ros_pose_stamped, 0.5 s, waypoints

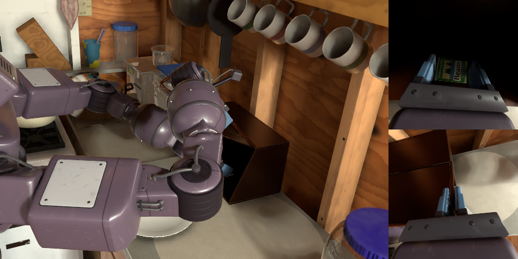R 692 -92 302, 65 -1 -76, -2 -100 0, 10. L 817 83 32, 82 -2 -57, -3 -100 1, 69. Camera 139 -961 778, 42 79 -44, 89 -44 6
right_pose: {position: {x: 0.6916, y: -0.0925, z: 0.3020}, orientation: {x: 0.937, y: -0.009, z: 0.349, w: 0.003}}
right_gripper: {position: 0.0104}
left_pose: {position: {x: 0.8168, y: 0.0827, z: 0.0315}, orientation: {x: 0.887, y: -0.010, z: 0.462, w: 0.008}}
left_gripper: {position: 0.0693}

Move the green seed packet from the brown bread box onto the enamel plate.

right_pose: {position: {x: 0.6910, y: -0.0924, z: 0.3032}, orientation: {x: 0.937, y: -0.009, z: 0.350, w: 0.005}}
right_gripper: {position: 0.0090}
left_pose: {position: {x: 0.7367, y: 0.0792, z: 0.0421}, orientation: {x: 0.888, y: -0.012, z: 0.460, w: 0.010}}
left_gripper: {position: 0.0667}
